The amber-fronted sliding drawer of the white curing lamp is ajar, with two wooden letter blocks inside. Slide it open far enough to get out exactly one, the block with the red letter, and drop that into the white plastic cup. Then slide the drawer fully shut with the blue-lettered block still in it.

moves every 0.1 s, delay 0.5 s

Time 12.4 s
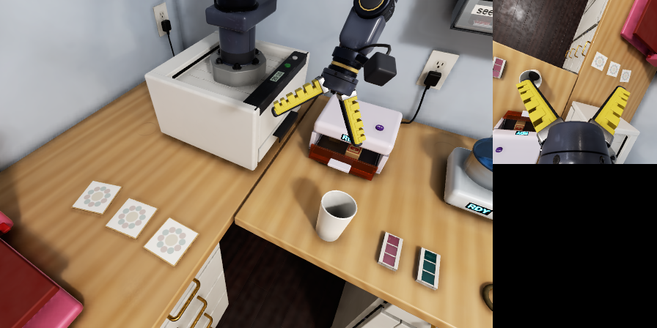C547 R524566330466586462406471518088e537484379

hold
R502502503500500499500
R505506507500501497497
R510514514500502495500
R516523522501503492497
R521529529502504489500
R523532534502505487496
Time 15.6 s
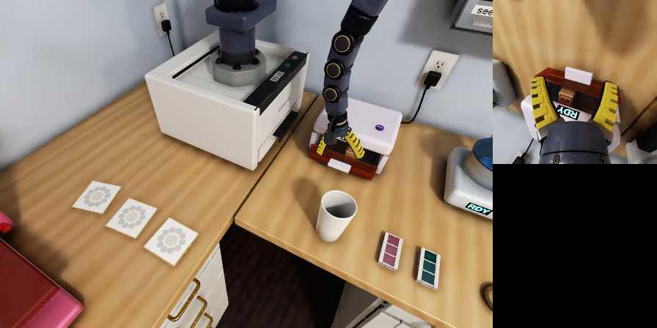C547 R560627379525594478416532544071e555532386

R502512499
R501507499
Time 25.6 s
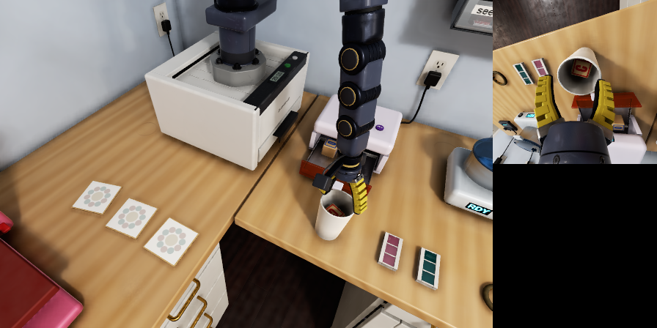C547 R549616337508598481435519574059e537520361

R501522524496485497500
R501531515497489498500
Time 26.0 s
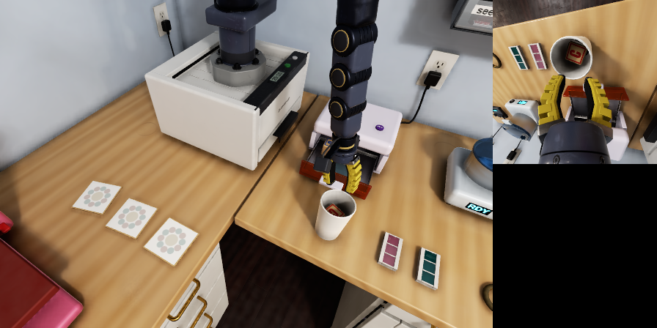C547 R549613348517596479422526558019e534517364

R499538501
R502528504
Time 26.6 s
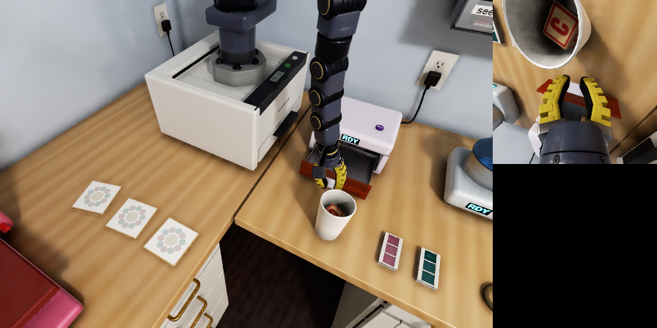C547 R549633356523595478415530543018e534539366

R514500525505500497500
R516500529507500496500
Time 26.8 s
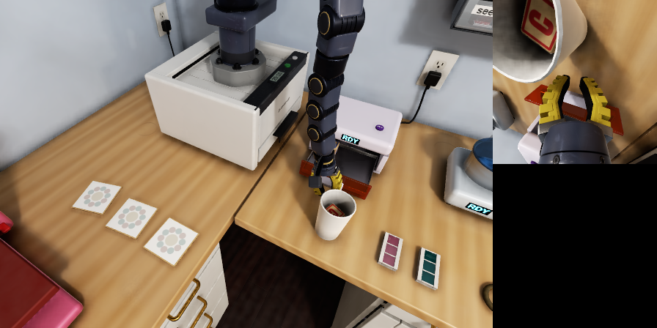C547 R550638357523595478415531543018e537542368

R518500530507500496500
R518499531507500496500
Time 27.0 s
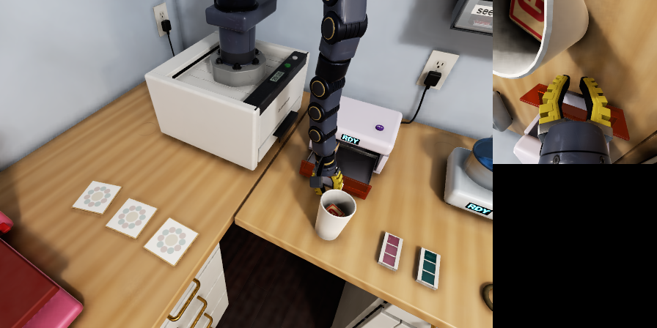C547 R552639360523595478415531544018e539543370

R517499530507500496497
R513500523506500497497
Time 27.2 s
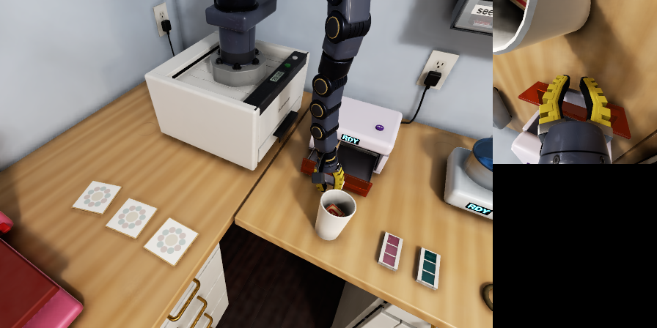C547 R554639366525595482416531545018e541543372

R508500515504500498500
R504500508
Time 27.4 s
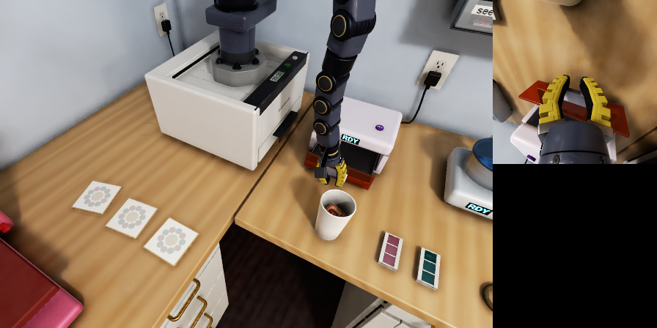C547 R557639371527595485417531546018e544543374

R501500504501500499500
hold
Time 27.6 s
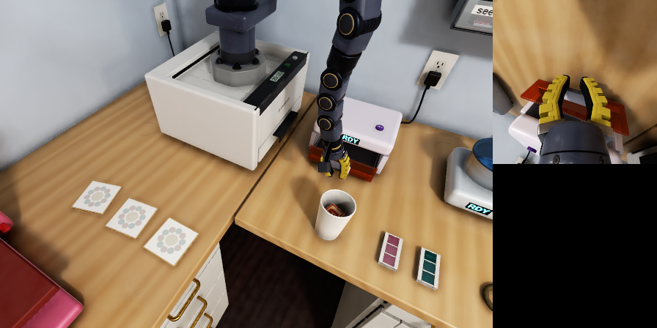C547 R561639377530595490418531547018e548543377

R500500500
hold
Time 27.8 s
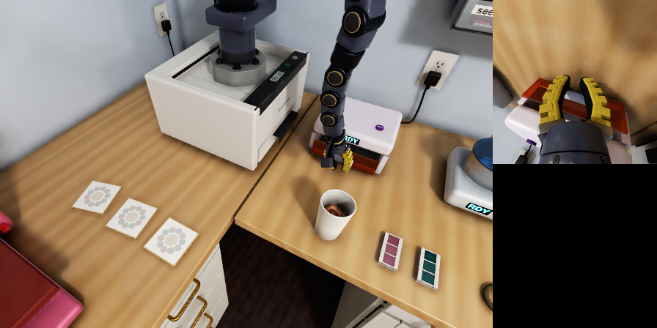C547 R564639382532595494418531549017e549544379

hold
hold
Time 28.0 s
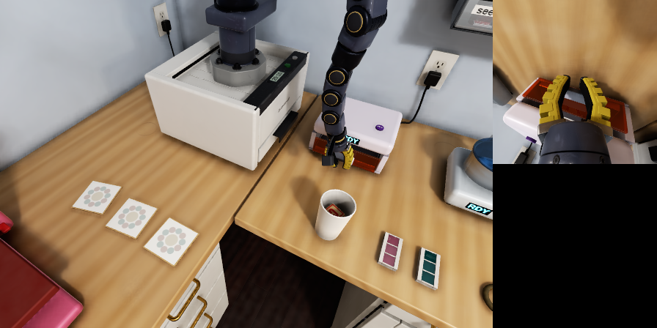C547 R564639383532594495418531549017e550544379

hold
R501500501
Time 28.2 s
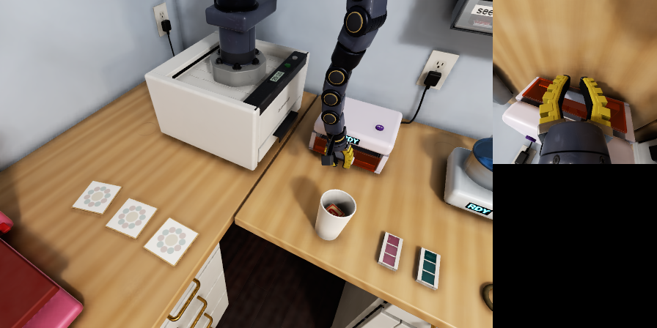C547 R564639384533594495419531549017e549544379

R501500502
R501500502
R501500502
R502500503
R500500500
hold
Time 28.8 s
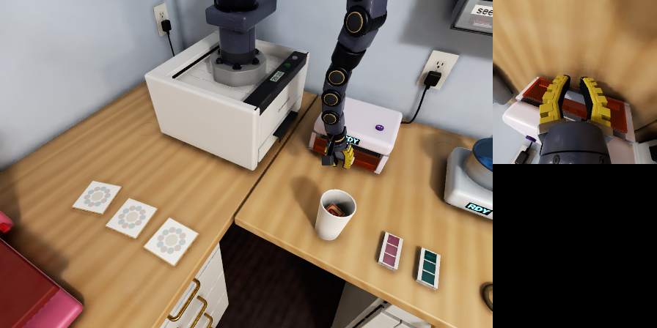C547 R564639384533594495419531549017e550544379

hold
hold
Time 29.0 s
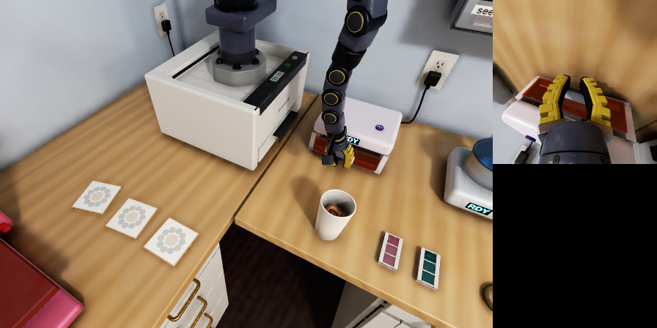C547 R565639384533594495419531549017e550544380

hold
hold
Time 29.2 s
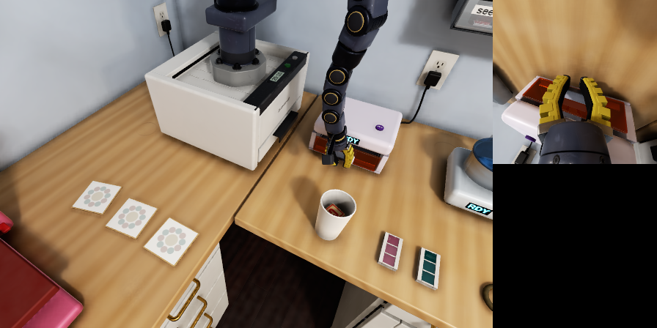C547 R565639384533594495419531549017e550544380

R499497497
R497492494
